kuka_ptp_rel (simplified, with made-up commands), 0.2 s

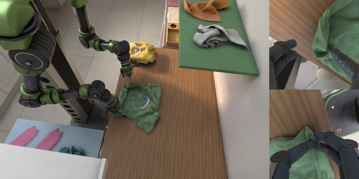R joints -11 -35 138 -17 -66 -149, 310 -203 857, 3 4 -100, -96 29 -2, 0, tips 0 -3 141, 12 8 145, -12 7 145. L joints -32 -13 130 16 -80 157, 350 15 892, 0 0 -100, 53 -85 0, 63, tips 0 41 146, 12 -39 147, -12 -39 147. Torso joints 626. Base. Camera 481 -572 1766, -7 51 -86, 99 14 0

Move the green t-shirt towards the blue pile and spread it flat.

L: PTP_REL {A1 0.35, A2 0.36, A3 0.35, A4 0.18, A5 -0.77, A6 -0.09}
L: GRIP(65.6)
L: SET_thumb({thumb_x 0.0, thumb_y 1.1, thumb_z 0.0})
